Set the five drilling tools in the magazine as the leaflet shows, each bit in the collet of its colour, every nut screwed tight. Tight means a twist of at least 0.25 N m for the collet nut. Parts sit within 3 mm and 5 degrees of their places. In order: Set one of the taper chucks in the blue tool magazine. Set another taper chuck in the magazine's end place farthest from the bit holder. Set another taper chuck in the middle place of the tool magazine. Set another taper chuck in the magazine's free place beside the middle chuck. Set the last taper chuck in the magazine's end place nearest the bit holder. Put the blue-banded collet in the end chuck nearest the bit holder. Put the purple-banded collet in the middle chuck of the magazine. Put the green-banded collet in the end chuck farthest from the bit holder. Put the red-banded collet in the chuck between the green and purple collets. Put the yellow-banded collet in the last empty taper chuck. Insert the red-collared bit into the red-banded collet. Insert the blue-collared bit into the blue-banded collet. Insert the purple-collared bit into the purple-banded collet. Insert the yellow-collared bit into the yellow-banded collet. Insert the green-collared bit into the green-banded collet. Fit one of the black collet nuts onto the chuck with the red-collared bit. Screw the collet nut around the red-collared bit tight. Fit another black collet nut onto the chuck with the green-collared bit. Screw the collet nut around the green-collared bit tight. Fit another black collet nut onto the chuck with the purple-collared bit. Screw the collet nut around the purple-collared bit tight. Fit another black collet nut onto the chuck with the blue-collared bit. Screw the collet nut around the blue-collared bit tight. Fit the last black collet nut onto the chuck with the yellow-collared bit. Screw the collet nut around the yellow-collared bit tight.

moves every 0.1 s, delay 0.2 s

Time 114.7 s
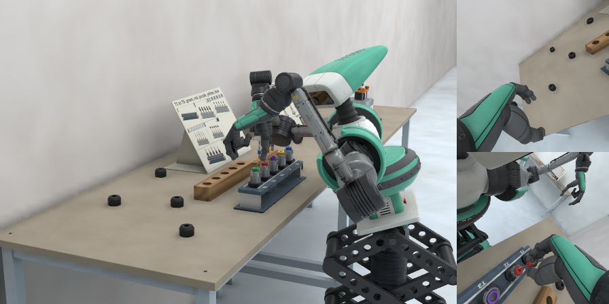C514 R533621763501600500497500400005t516536624i523557625m506555625r490543556l478542551e553628845 L516603658499600500595501470060t515491624i524416625m507416625r490459566l478461560e582622621

R500501501499500500500
R498503502498500501500
R498504502497500501500
R499504501
R500505500
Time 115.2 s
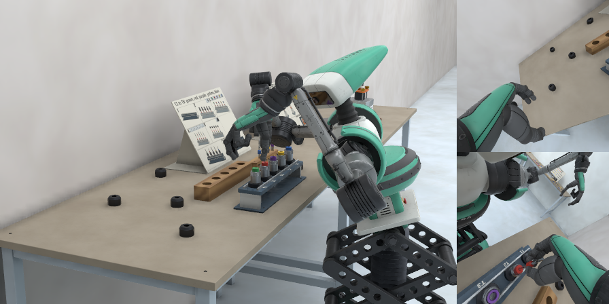C514 R533621764500600498497498400005t516536624i523557625m506555625r490543556l478542551e553630846 L516603658499600500595501470060t515491624i524416625m507416625r490459566l478461560e582622621

R500505500
R500505500
R500505500
R500506500
R500506500e504502504
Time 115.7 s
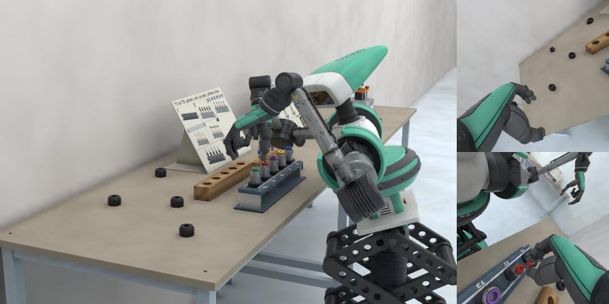C514 R532624764500600497497497400005t516536624i523557625m506555625r490543556l478542551e555632847 L516603658499600500595501470060t515491624i524416625m507416625r490459566l478461560e582622621

R501505500e503501504
R501505500
R500506500
R500505500
R501505501
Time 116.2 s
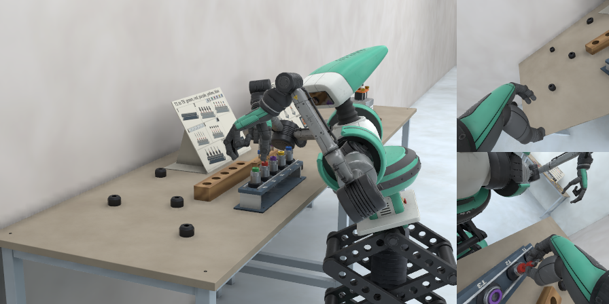C514 R532628764500600497497497400005t516536624i523557625m506555625r490543556l478542551e556634848 L516603658499600500595501470060t515491624i524416625m507416625r490459566l478461560e581622621

R501505501
R500505500
R500505500
R500503500t499510497
hold
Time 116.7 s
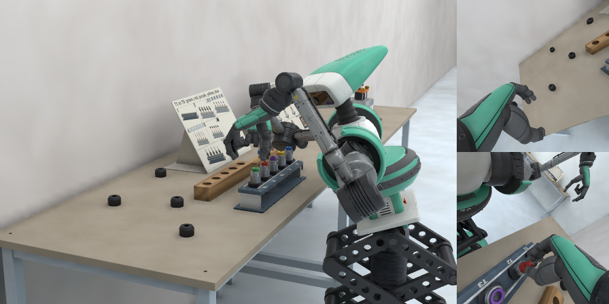C514 R532631764500600497497497400005t516536624i523557625m506555625r490543556l478542551e557635849 L516603658499600500595501470060t515491624i524416625m507416625r490459566l478461560e581622621

R500500500
hold
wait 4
R500500500500499500500t500506498i500496499m500497499
Rt500501500i500499500m500499500
Rt500499500i500501500m500501500
